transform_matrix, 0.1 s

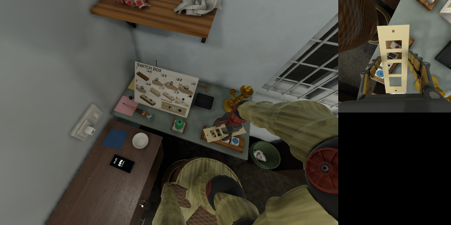R 352 -28 113, 0 0 -100, 87 49 0, 83. Base. Camera 35 208 852, 44 12 -89, 26 -97 0
matrix: -0.488 0.873 0.003 0.352 0.873 0.488 0.002 -0.028 0.000 0.004 -1.000 0.113; gripper: 0.083
base: 0.000 0.000 0.000

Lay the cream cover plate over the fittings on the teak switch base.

matrix: -0.203 0.979 0.003 0.348 0.979 0.203 0.000 -0.038 0.000 0.003 -1.000 0.102; gripper: 0.078
